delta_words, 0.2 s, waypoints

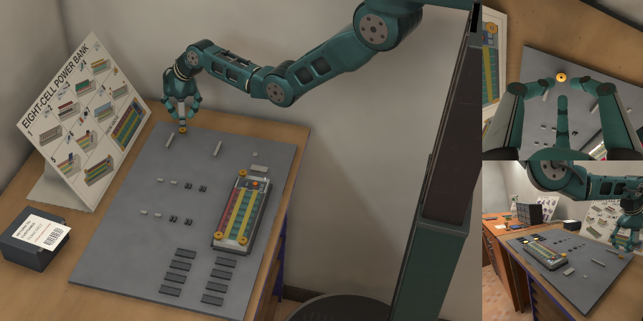R -167 1195 1454, 0 100 0, 90 0 -43, 30, tips 0 -23 152, 20 11 152, -20 12 153. Base. Camera 1267, 0 68 73, 100 0 0

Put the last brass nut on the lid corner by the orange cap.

R down 3 near 1 tipaway 0 open 1t500500500i500500500m500500500 B500500500
